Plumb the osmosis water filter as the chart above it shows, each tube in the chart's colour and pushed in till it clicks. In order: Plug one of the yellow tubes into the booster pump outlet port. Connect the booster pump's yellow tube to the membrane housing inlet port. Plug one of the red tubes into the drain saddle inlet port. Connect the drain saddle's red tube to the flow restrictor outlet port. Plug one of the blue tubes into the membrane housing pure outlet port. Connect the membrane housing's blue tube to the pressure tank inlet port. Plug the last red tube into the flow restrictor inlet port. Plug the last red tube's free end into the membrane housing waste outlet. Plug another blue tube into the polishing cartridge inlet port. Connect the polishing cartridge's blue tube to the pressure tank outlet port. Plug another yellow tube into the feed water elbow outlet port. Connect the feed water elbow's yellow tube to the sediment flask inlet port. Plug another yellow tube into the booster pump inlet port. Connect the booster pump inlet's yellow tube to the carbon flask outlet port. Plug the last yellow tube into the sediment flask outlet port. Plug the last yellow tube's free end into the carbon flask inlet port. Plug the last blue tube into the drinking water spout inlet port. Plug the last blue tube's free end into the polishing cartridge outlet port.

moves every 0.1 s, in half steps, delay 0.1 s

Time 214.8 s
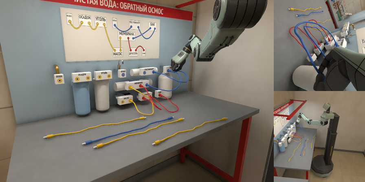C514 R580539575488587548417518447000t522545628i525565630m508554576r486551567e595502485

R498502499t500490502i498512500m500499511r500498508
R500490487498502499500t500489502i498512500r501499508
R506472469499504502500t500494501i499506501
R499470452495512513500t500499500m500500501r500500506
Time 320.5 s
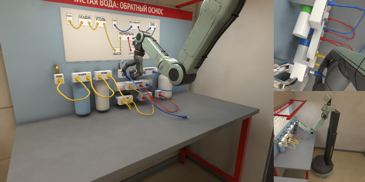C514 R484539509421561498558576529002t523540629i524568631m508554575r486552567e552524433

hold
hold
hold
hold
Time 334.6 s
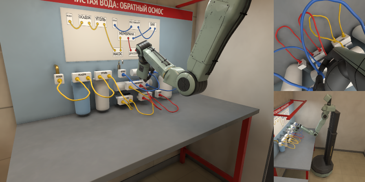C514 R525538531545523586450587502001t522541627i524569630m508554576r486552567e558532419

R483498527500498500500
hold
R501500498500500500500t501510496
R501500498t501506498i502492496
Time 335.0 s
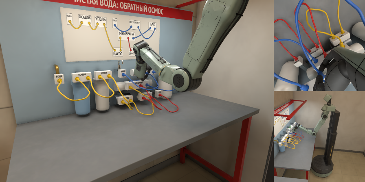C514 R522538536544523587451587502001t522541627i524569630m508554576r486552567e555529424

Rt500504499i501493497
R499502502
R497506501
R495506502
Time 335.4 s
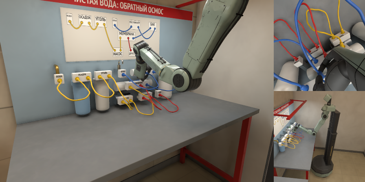C514 R522538536544523587451587502002t522540628i524569631m508554576r486552567e555529424

R493502508
R492500511
R494500511
R496500507
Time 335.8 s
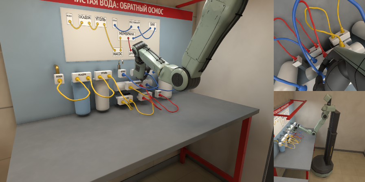C514 R520539538544523587451587502002t522540628i524569631m508554576r486552567e554528425

hold
Rt500507498i501492496
Rt501508497i502491495
Rt500507498i501492496
R499498502t501511495i502488493m500500501r500499501
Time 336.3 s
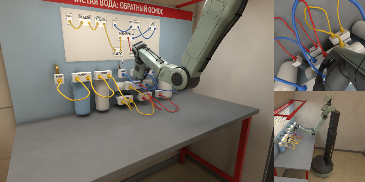C514 R520539538544523587451587502002t522540628i524569631m508554576r486552567e553528426

R499496502t502518491i504483489r500499502
R500494504t503523488i505478485r500499501
R500492504t504525486i506476483
R498492504m500500499r500500499
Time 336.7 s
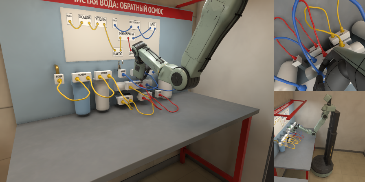C514 R520538538544524587451587501000t522542627i524569630m508554577r486551568e553528426

R497492505t504523488
R494492506
R493494508
R492492511
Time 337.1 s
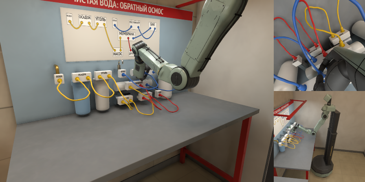C514 R520538538544524586451587501000t522542627i524569630m508554576r486551567e553527427

R491492513
R490492515
R487492516
R486492517
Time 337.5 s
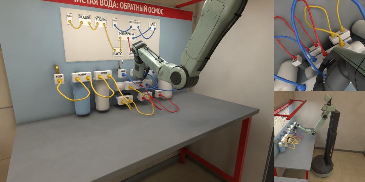C514 R520538539544524586451587501000t522542627i524569630m508554576r486551567e552527428

hold
hold
R493496508t502514494i503485492
R500498500t500501500i500498500
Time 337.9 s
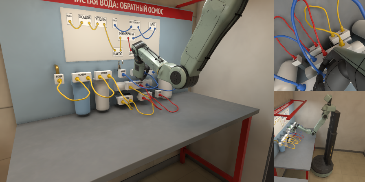C514 R520538539544524586451587501000t522542626i525569630m508554576r486551567e552527428

R500500500t500499500i500499500
R500500500i500500499
R504500497t500500499i500501499
R506500494500504500500
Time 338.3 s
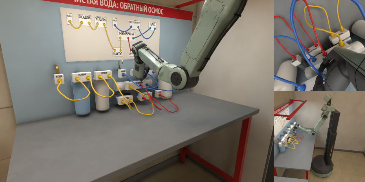C514 R520538539544523587451587501003t522539627i524570631m508554576r486551567e553527427

R506498489t501498500i500502500
R505496487498504499500t501498500
R506496489
Rt500501499i500500499
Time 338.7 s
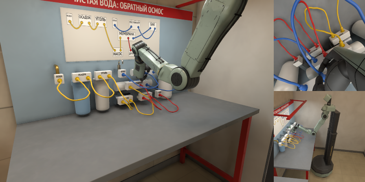C514 R521538537546524586451587502006t522538627i524572631m508554576r486551567e553528426

hold
Rt500503500
hold
hold
R502500496t500499502i500499501m499499514r500497512
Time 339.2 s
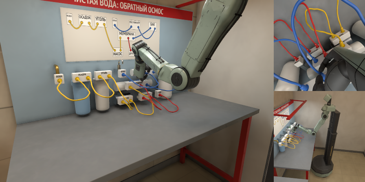C514 R522538537546524585451587502004t522540627i524572630m508554576r486551567e553528426

Rt500502502i500496501
Rt500503502
Rt500504501i500499500r500500503
Rt500504500i500501499
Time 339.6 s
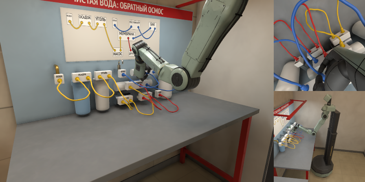C514 R522538536546524585451587502001t522542629i524570631m508552589r486548579e553528425

Rt500504499
Rt500504499
Rt500504500
Rt500506496i501492496m500500498r500500499
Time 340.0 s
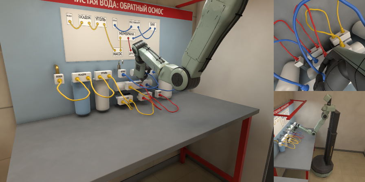C514 R522538536546524585451587502000t523545629i524573631m508553590r487548579e553528425

Rt502513492i503485492m500500496r500500496
Rt503519488i505479488
Rt503520488i504478486m500500496r500500496
Rt503521488i505478486m500500496r500500497
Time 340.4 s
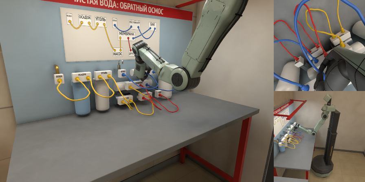C514 R522538536547524585451587502000t523547627i524570630m508553586r487548576e553528426

R497498501t504523486i505476484r500500497
R496498503t504523486m501500496r500501497
R492496511m501500496r500501497
R486496517r500501497
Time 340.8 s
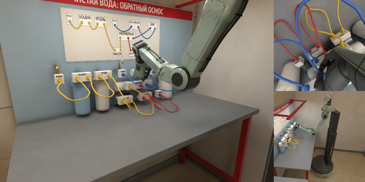C514 R522538537547524585451587502000t523549626i525567629m508553581r487549572e553528426

R481494522m500500497r500501497
R479494525
R479496525m500501497r500501498
R478496524
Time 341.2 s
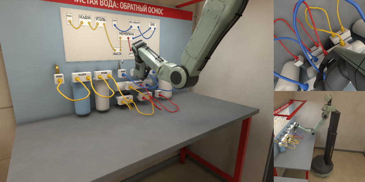C514 R522537538547524585452588502000t524548626i526566628m508553577r487550568e552527428

R475496525
hold
R483498514
R491498504
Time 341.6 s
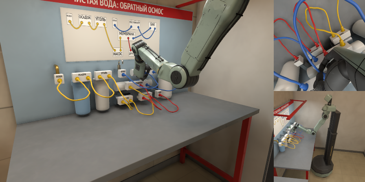C514 R522537538546524585451587502000t524548626i526566628m509554576r487551568e552527428

R492500502
R492500502
R493500505
hold
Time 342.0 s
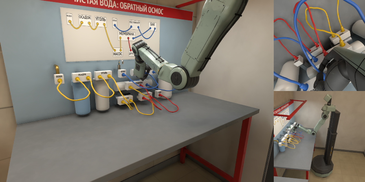C514 R522537538546524585451587502000t524548626i526566629m509554576r487551568e553527427

R493500505i504480486r500501500
R495500502t501515492i502486491m500499503r500500502
R498500499t500501499i500498498m500499507r500499506
Rt499491502i498508501m499499512r500500509
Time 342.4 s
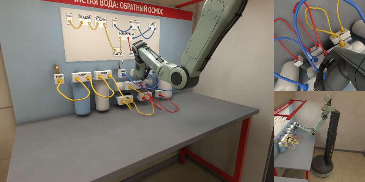C514 R522537538546524585451587502000t523548626i526566629m509553577r487551569e553527427

Rt499489503i498509502m499500511r500500508
R501500498t501490503i498509502r500499506
R505500496t500495502i499504501r500498504
R504500493t500499500i500501500
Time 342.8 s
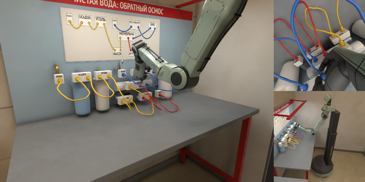C514 R522537538546524585451587502009t522536629i524576631m508553589r487550579e553527427

R500500491t500502499i500499499
hold
Ri500499500
hold
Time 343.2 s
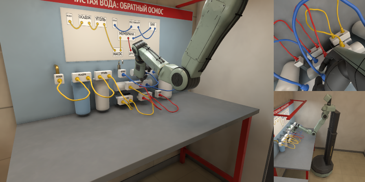C514 R522537536546524585451587502008t522538628i524576630m508553590r487548580e553528426

hold
R496494470t500498500i500502500
R493484446500502504500
R513460459496506520500
R542436489493510535500
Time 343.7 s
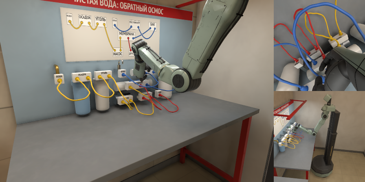C514 R521536530546525585450587502009t522536628i524577631m508553590r487548580e554529422

R579434514493508537500
R606442526497504530500
R623456521501502519500
R626472507502500508500t500498501i499501500
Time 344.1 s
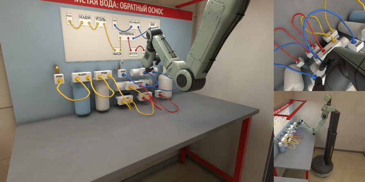C514 R536523531542539582430571502010t522536628i524578631m508553590r487549580e561529427

R625488495505500498500t500494500i499505499
R627498489507500492500t500491502i499508500
R626506482505498487500t500489501i499510500
R625512475504498484500t499489505i498510505
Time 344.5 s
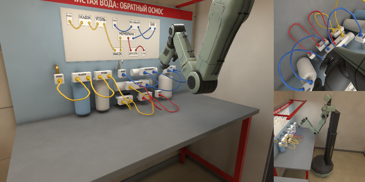C514 R564520531540538583429570503018t522530629i523582630m508553590r487549580e573532424

R621518466503500481500t496490510i498508509
R617522457503500479500t496490514i497511515
R609524450501500478500t499492513i499509514
R602524446499500477500t502494509
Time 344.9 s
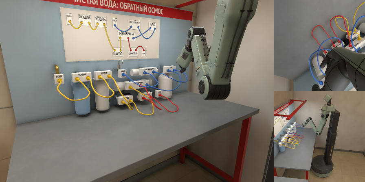C514 R595524522543529585440580503042t518515642i519598644m508553590r487548580e581536409

R582520454500500479500
R555514466499502486500i500500501
R527508483
R507502495499502497500t499500499
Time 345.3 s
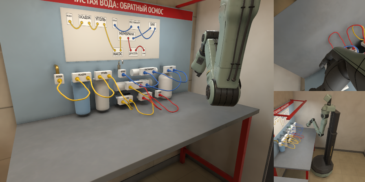C514 R611527513546524586450587502047t521511649i520602650m508553590r487548580e582538400

hold
Rt499500500
hold
hold
